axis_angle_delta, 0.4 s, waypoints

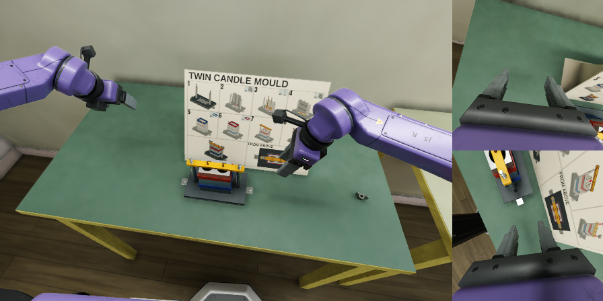R 450 -131 1005, 7 27 -96, 97 -23 0, 42. L 606 349 1055, 53 -3 -85, -6 -100 0, 74. Base. Camera 124 4 1495, 59 4 -80, 6 -100 0

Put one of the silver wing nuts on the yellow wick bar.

right position: -0.5 -16.0 -5.8; rotation: -0.78 0.25 -0.57 12.1
left position: 0.0 0.0 0.0; rotation: 0.85 -0.34 0.41 0.1
base: 0.0 0.0 0.0
